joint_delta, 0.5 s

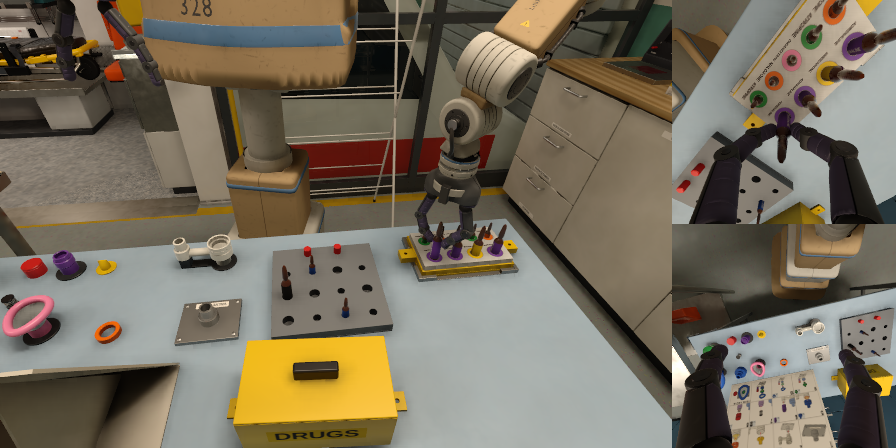R joints 130 17 -99 123 -71 33 108, 282 -130 347, 0 0 -100, 0 100 0, 126, tips 0 -74 146, 0 74 147. L joints 87 68 -119 113 -61 -13 13, 278 418 76, 0 0 -100, 49 87 0, 12, tips 0 14 145, 0 -15 146. Torso joints 639. Base. Camera 786 295 505, -77 -11 -63, -15 99 1

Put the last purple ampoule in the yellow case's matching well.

L479492496484523492489488t500491496i500515494
